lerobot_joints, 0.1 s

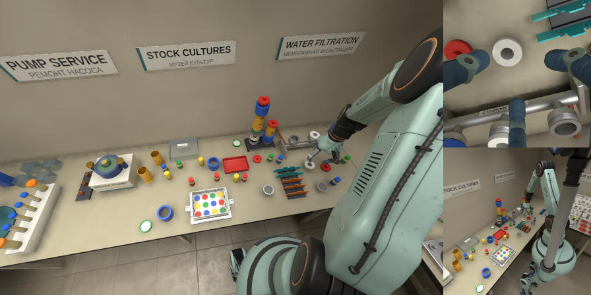R joints 37 33 109 6 33 -84, 373 -293 133, 1 -1 -100, 75 66 0, 58, tips 0 -37 147, 32 18 146, -32 19 147. Torso joints 307. Base. Head -9 54. Camera 42 200 769, 58 -9 -81, -15 -99 0
{"j1.pos": 37.4, "j2.pos": 33.1, "j3.pos": 108.7, "j4.pos": 6.2, "j5.pos": 33.4, "j6.pos": -84.0, "grip.pos": 41, "thumb_x.pos": 0.0, "thumb_y.pos": -36.7, "thumb_z.pos": 146.8, "index_x.pos": 31.9, "index_y.pos": 18.3, "index_z.pos": 146.1, "middle_x.pos": -31.9, "middle_y.pos": 18.7, "middle_z.pos": 146.7, "t1.pos": 307.1, "forward.pos": 0.0, "left.pos": 0.0, "turn_left.pos": 0.0, "pan.pos": -8.6, "tilt.pos": 54.4}

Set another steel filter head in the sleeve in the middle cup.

{"j1.pos": 41.7, "j2.pos": 33.7, "j3.pos": 113.6, "j4.pos": 8.0, "j5.pos": 28.2, "j6.pos": -92.7, "grip.pos": 41, "thumb_x.pos": 0.0, "thumb_y.pos": -36.2, "thumb_z.pos": 146.8, "index_x.pos": 31.3, "index_y.pos": 18.6, "index_z.pos": 146.0, "middle_x.pos": -31.9, "middle_y.pos": 18.8, "middle_z.pos": 146.6, "t1.pos": 307.0, "forward.pos": 0.0, "left.pos": -0.2, "turn_left.pos": 0.0, "pan.pos": -8.6, "tilt.pos": 54.4}
